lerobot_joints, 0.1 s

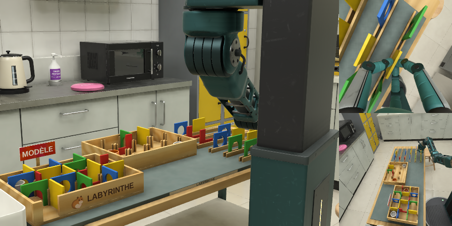R joints 86 50 61 32 -82 106, 169 -631 77, -8 -32 -95, -97 26 0, 5, tips 0 -15 153, 7 4 153, -8 5 152. Torso joints 586. Base. Camera -377 865 486, 54 -82 -20, -83 -55 0
{"j1.pos": 85.8, "j2.pos": 50.5, "j3.pos": 61.4, "j4.pos": 32.4, "j5.pos": -81.6, "j6.pos": 106.1, "grip.pos": 3, "thumb_x.pos": 0.0, "thumb_y.pos": -14.8, "thumb_z.pos": 152.8, "index_x.pos": 6.9, "index_y.pos": 4.0, "index_z.pos": 152.9, "middle_x.pos": -8.0, "middle_y.pos": 4.6, "middle_z.pos": 151.7, "t1.pos": 586.2, "forward.pos": 0.0, "left.pos": 0.0, "turn_left.pos": 0.0}

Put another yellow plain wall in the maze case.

{"j1.pos": 85.9, "j2.pos": 50.9, "j3.pos": 61.9, "j4.pos": 32.3, "j5.pos": -82.4, "j6.pos": 106.6, "grip.pos": 0, "thumb_x.pos": 0.0, "thumb_y.pos": 3.0, "thumb_z.pos": 143.3, "index_x.pos": -10.7, "index_y.pos": -6.6, "index_z.pos": 139.3, "middle_x.pos": 10.9, "middle_y.pos": -6.9, "middle_z.pos": 139.2, "t1.pos": 586.3, "forward.pos": 0.0, "left.pos": 0.0, "turn_left.pos": 0.0}
